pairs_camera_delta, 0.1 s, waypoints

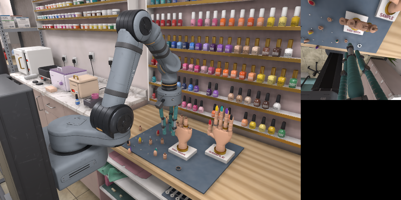R 85 137 918, 4 93 37, 98 -11 17, 30. Base. Camera 620, -2 -93 -36

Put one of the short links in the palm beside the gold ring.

position x=-19 y=+63 z=+24 rotation rx=+0.2 ry=-0.9 rz=+0.0 | base forward=+0 left=+0 turn_left=+0.0
